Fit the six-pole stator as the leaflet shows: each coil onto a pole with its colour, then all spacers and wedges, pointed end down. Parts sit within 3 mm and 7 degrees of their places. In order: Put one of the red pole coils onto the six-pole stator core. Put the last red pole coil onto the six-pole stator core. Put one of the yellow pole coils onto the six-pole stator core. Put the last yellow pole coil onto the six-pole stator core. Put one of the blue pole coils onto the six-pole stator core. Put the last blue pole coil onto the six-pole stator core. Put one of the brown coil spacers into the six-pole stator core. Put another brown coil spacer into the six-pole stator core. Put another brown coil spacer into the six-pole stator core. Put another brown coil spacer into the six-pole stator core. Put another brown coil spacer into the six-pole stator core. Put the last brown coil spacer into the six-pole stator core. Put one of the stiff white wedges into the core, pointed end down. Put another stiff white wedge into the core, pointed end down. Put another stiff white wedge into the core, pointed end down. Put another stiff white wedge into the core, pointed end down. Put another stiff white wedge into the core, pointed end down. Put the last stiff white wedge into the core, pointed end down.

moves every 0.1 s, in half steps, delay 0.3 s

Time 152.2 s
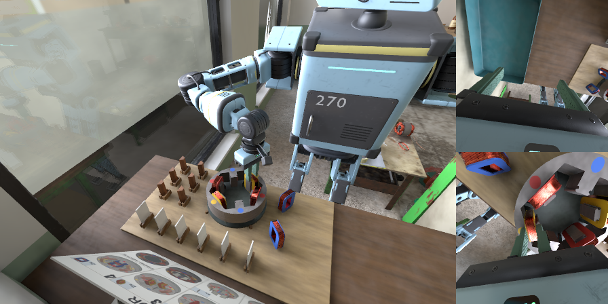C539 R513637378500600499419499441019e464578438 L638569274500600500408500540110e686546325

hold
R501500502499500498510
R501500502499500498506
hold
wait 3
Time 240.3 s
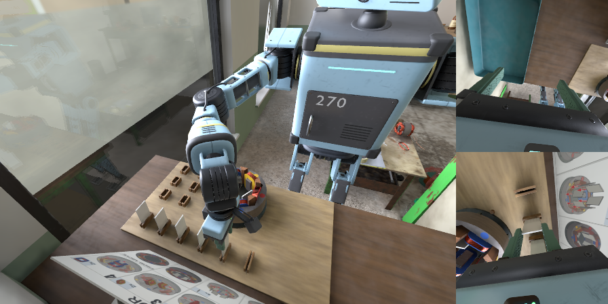C539 R490636321500600499461499408039e483578399 L638569274500600500408500540110e686546325

R501420502
R501408502
R502412506500498500500
R509426520500492500500
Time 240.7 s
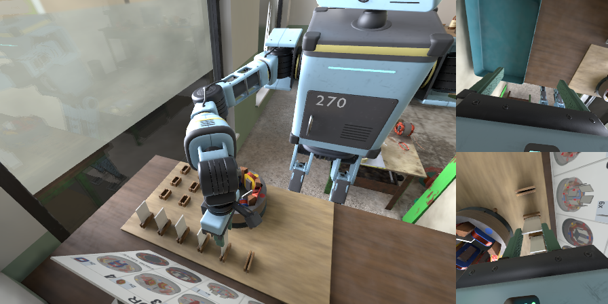C539 R490627321500600499461499408039e481572399 L638569274500600500408500540110e686546325

R517446541500488500500
R528470567501480497500
R535488583501474497500
R540498592501472497500
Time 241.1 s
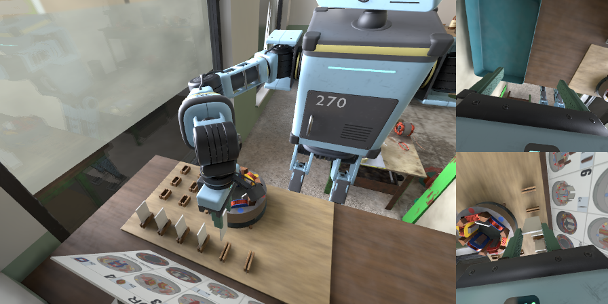C539 R491609324500600499465499406039e478565402 L638569274500600500408500540110e686546325

R540500594501472497500
R541502596501470497500
R540502594501470497500
R541506590501472497500
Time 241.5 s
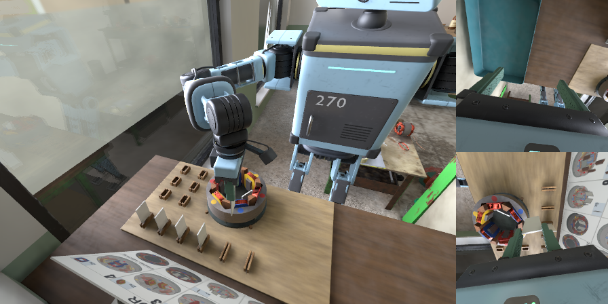C539 R499606342501600498483498402039e470567415 L638569274500600500408500540110e686546325

R539514584503474497500
R533530563503480497500
R525544540501488497500e493512525
R517544520
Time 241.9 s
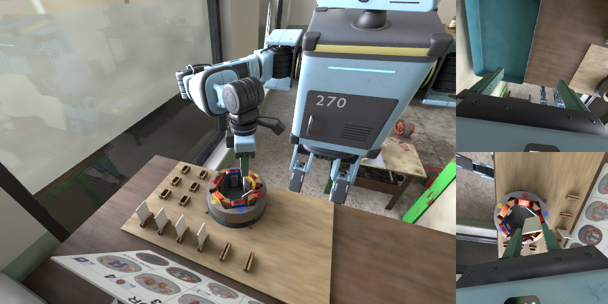C539 R508607362502600498504498400039e465568427 L638569274500600500408500540110e686546325

R511532507500498500500
R505518503
hold
hold
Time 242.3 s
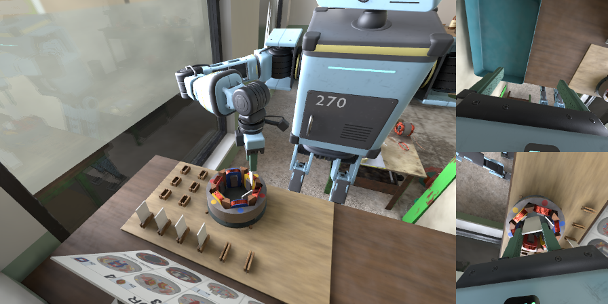C539 R512615370503600499511499401039e464571431 L638569274500600500408500540110e686546325

hold
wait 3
R501502497500498500500
R503504497
R504508499
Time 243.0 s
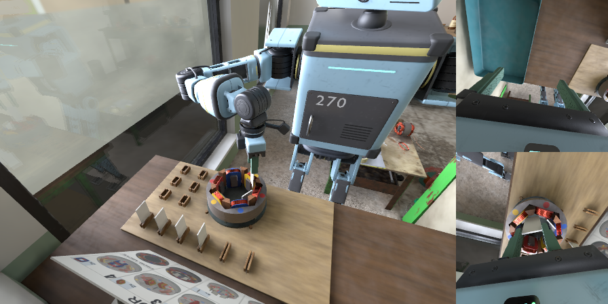C539 R513617370503600499512499401039e464571431 L638569274500600500408500540110e686546325

R502510499
R500516500
R500524500
R500534500
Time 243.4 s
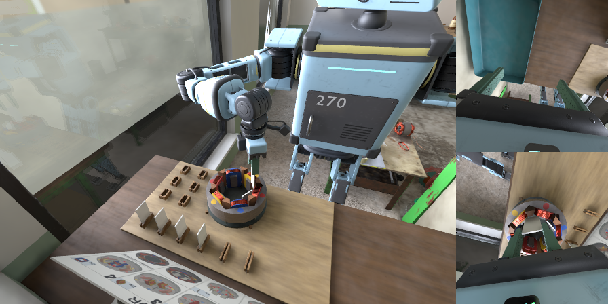C539 R513618369502600500513499401039e465572430 L638569274500600500408500540110e686546325

R500544500
R500548500
R500546500
R500538500
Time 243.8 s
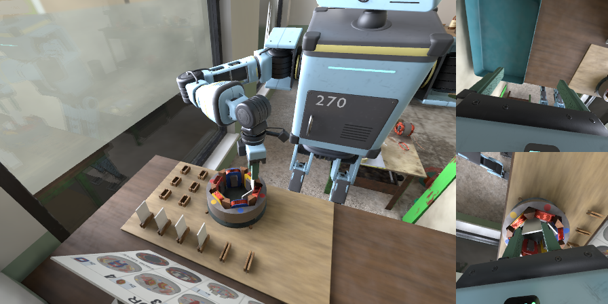C539 R513625369503600500513499401039e465575431 L638569274500600500408500540110e686546325

R500528500
R500514500
hold
hold
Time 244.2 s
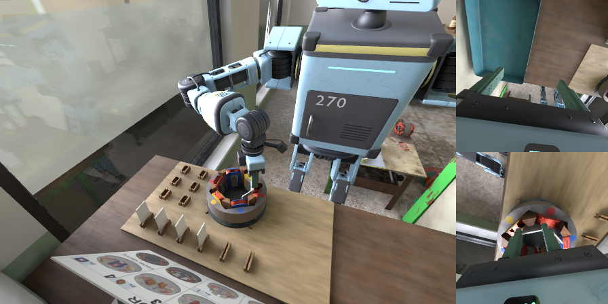C539 R513634369503600499513499401039e465578431 L638569274500600500408500540110e686546325

R500500500
hold
hold
R500500500502500499510
R500500500502500499506
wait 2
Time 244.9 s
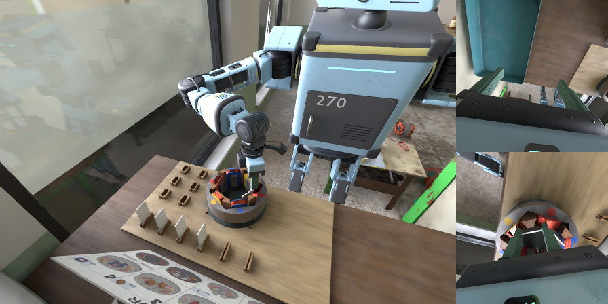C539 R513634369503600500513500401043e465579431 L638569274500600500408500540110e686546325

hold
hold
hold
R500484500
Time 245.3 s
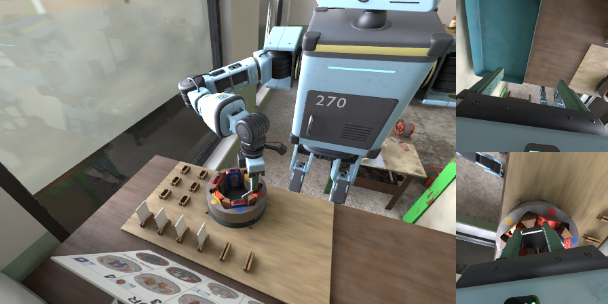C539 R513634369503600500513500401045e465579431 L638569274500600500408500540110e686546325

R497468499
R488460487498504501500
R474466472500510500500
R456480453500516500500
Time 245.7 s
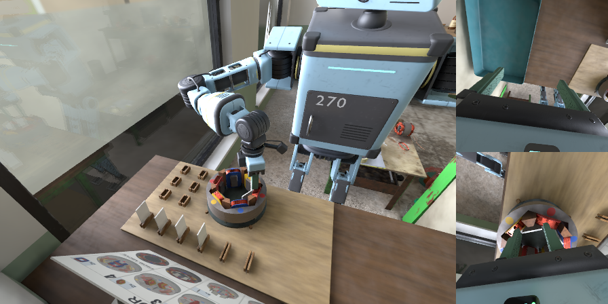C539 R513631369503600500513500401045e465577431 L638569274500600500408500540110e686546325

R440494435500520500500
R429502428501524502500e507492470
R428502426499526503500
R428502424499526503500
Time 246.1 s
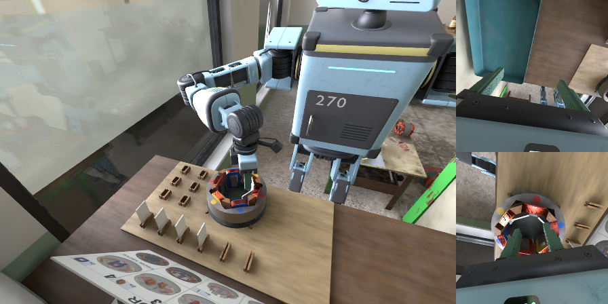C539 R504626360503600500502500400045e466575428 L638569274500600500408500540110e686546325

R428500424499526503503
R430502426499526503500
R431502428499524503500
R438506436499522503500
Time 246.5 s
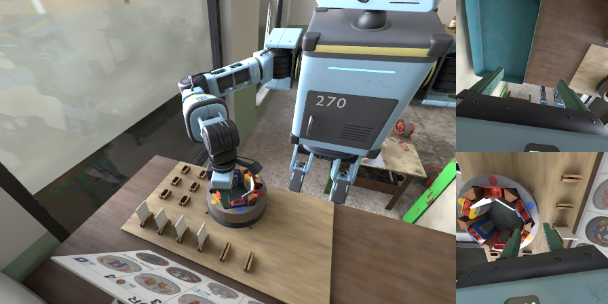C539 R488626344502600500482500402047e469574419 L638569274500600500408500540110e686546325

R449510447499518503500
R469516468499510503500
R484518484499504503500
R494514495
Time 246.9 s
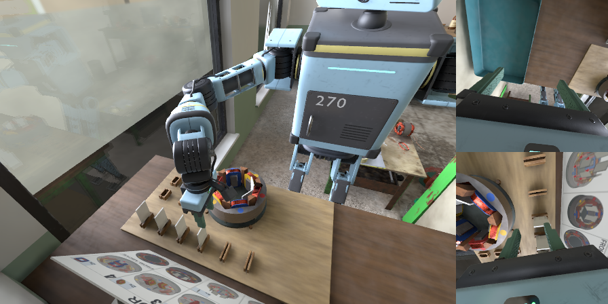C539 R475628330501600499466500406048e475574408 L638569274500600500408500540110e686546325

hold
hold
hold
hold
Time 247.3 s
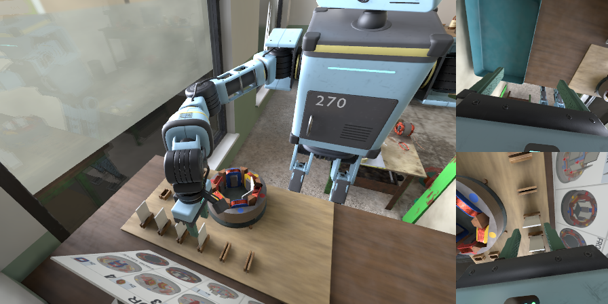C539 R473630329501600499465499406048e476575406 L638569274500600500408500540110e686546325

R501512497500504500500
R502526499500506500500
R500530500503506501500
R500526500
R500514500500502500500
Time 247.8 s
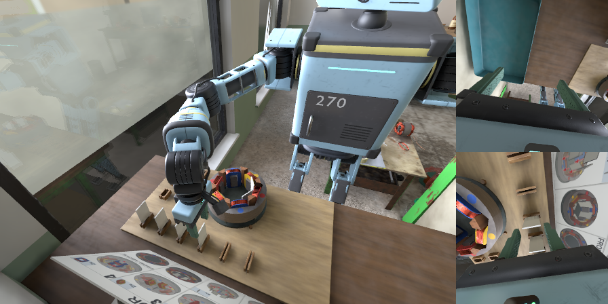C539 R474633328500600499463499407048e476576406 L638569274500600500408500540110e686546325

hold
R500500500
R502500499500500500482
hold
